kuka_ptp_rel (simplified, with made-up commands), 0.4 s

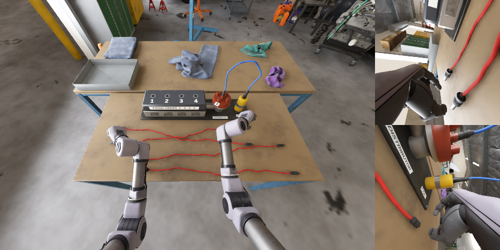R joints 25 -5 76 -54 -61 7, 619 -366 67, 1 -71 -71, 98 -15 16, 16, tips 15 25 124, 22 68 125, 5 43 74, -11 40 66, -27 38 60. L joints 10 -2 98 -48 -65 0, 523 399 65, 0 71 -71, -97 -16 -16, 20, tips 15 -22 124, 23 -71 125, 5 -44 74, -11 -40 66, -27 -38 59. Torso joints 399. Base. Head 0 59. Camera 228 0 697, 51 0 -86, 0 -100 0

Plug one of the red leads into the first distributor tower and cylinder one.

R: PTP_REL {A1 -1.81, A2 0.60, A3 -2.47, A4 -0.61, A5 3.85, A6 2.71}
R: GRIP(16.1)
L: PTP_REL {A1 -1.49, A2 -0.01, A3 -3.41, A4 -2.82, A5 1.95, A6 5.41}
L: GRIP(20.3)
